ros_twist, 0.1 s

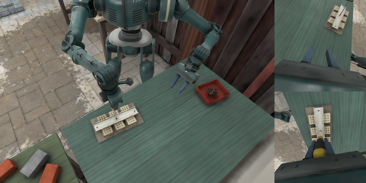R 562 -11 165, 0 0 -100, 78 63 0, 27. L 425 284 135, 45 -45 -77, -72 -70 -1, 41. Base. Camera 964 131 837, -59 -5 -81, -8 100 0

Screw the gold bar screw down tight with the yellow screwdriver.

right_twist: {linear: {x: 0.000, y: 0.000, z: 0.000}, angular: {x: -0.01, y: 0.03, z: -2.17}}
right_gripper: {position: 0.000}
left_twist: {linear: {x: 0.000, y: 0.000, z: 0.000}, angular: {x: 0.00, y: 0.00, z: 0.00}}
left_gripper: {position: 0.041}
cmd_vel: {linear: {x: 0.000, y: 0.000}, angular: {z: 0.00}}
